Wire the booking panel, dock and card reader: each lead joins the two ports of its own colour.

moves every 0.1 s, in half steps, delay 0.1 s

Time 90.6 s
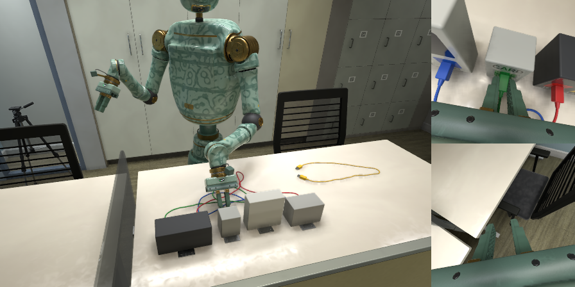C529 R367606519462577448420501560027e407614596 L509663415515577438403500477015e543616508

hold
L500500500
hold
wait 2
R505498507 L500500500500500500515
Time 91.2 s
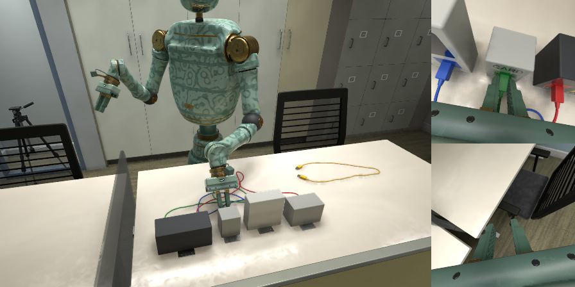C529 R367606519462577448420501560027e407614596 L509663415515577438403500477015e543616508

R510498512500500502500 L500498500500500500513
R509498508 L500490502
L501474506500502500500
L505448517500512500500
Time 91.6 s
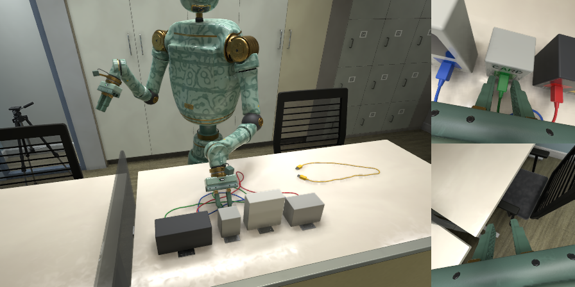C529 R368606521461576448420500560027e408615597 L509663415515577438403500477028e543616508

L509424528500522500500
L517412530500530500500e564490516
L526412525500534500500e576480506
L533416520500536500500e581472501
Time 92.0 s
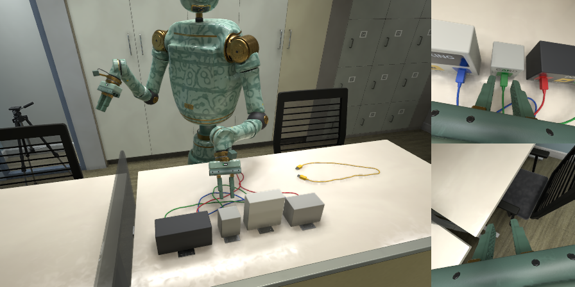C529 R368606521461576448420500560027e408615597 L511647420505577436400500492028e552615512

L539416518500536500500e584464497
R500500502 L544418516500536500500e586454496
L546422515500534500500e588444496
L550424514500534500500e586438498
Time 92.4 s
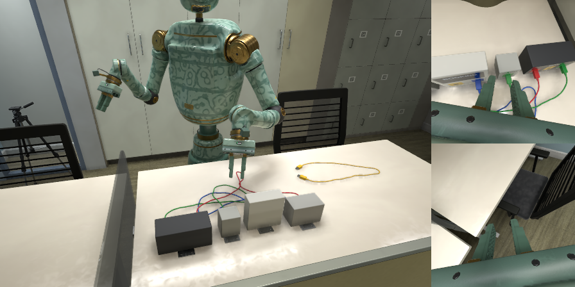C529 R368606521461576448420500560027e408615597 L520629424488577437402500519028e570607512

L553424512500536500500e579438503
L551430510500536500500e566440506
L548438507500536500500e551446508
L536454505500532500500e533462506
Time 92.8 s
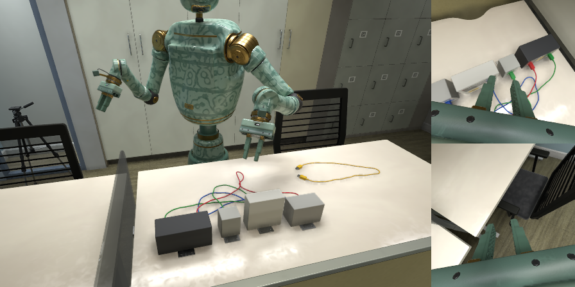C529 R368606521461576448420500560027e408615597 L530615426473577442409500542028e587594513

L522470504500524500500
L510486502500514500500
hold
hold
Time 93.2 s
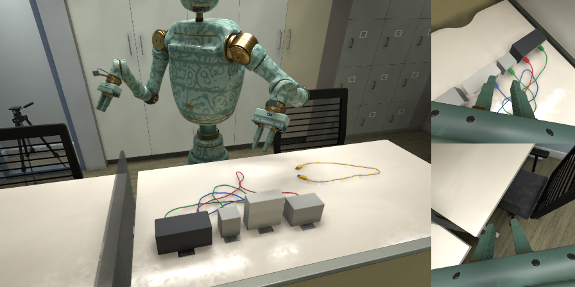C529 R368606521461576448420500560027e408614598 L536606427462577449420500560028e592588514

hold
L512502510
L524504525500504498500
L544512547502506498500
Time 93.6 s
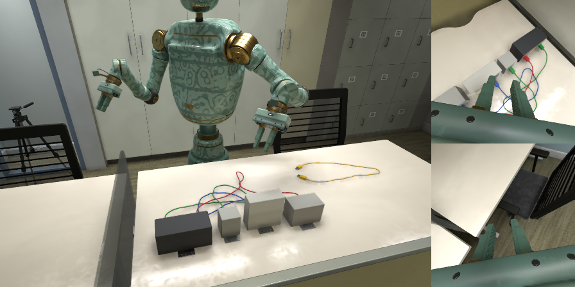C529 R368606521461576448420500560027e408614598 L538606428461577449421500561028e592588515

L561520564502504498500
L568526572502504498500e494512599
L566530571502506498500e486510595
L566534569502506498500e483504592
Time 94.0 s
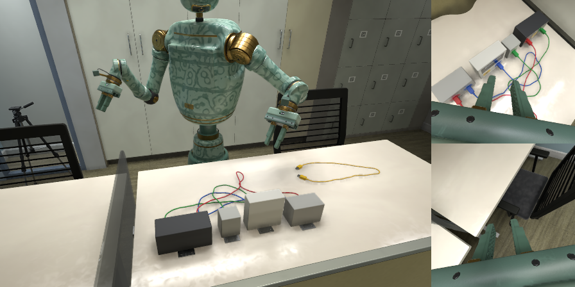C529 R368606521461576448420500560027e408615598 L551611443460578452423500564028e593590533

L568538570502506498500e479500588
L568540572503506496500e477498581
L566540569503506496500
L565540567502504498500
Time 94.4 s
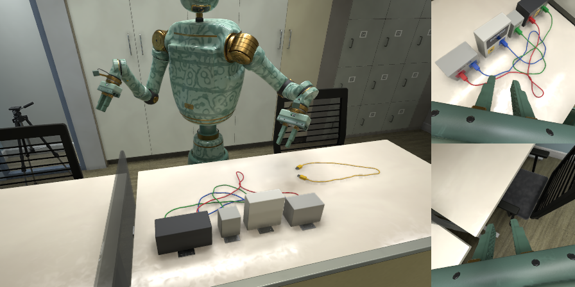C529 R368606521461576448420500560027e408615598 L564618457459579455426500568028e588590552

L563542567502504498500
L563544567502506498500e473498546
L563544567502506498500e475500536
L563546567502506498500
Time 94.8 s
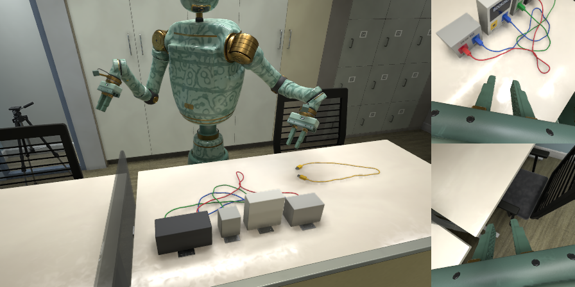C529 R368606521461576448420500560027e408615598 L580629474457580458429500571028e582589565

L563548565503506496500
L562550562501504496500
L559552564502504498500e486506508
L558554562502506498500
